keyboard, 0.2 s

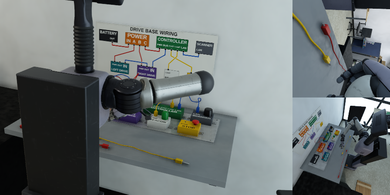R -114 653 1298, -42 71 56, -80 1 -61, 16, tips 12 19 104, 13 59 105, 6 36 63, -8 34 55. Base. Camera 735, 2 38 92, 100 -5 0

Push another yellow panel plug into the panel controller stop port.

> a12 f9 s20 k2 q11 l2 x1
